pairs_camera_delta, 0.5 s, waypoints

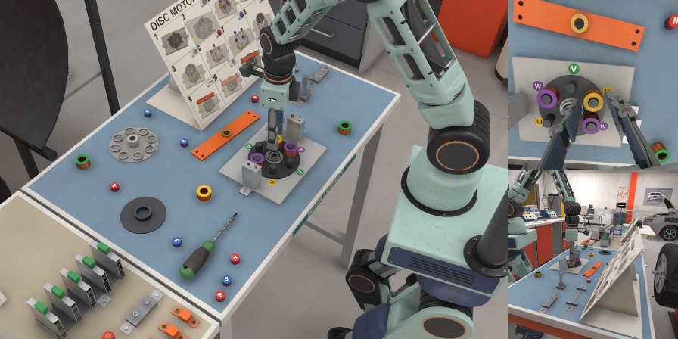R 51 -86 1407, -1 67 74, 25 -72 65, 45. Base. Camera 1039, 1 -67 -75

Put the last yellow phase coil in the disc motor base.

position x=-67 y=-1 z=-36
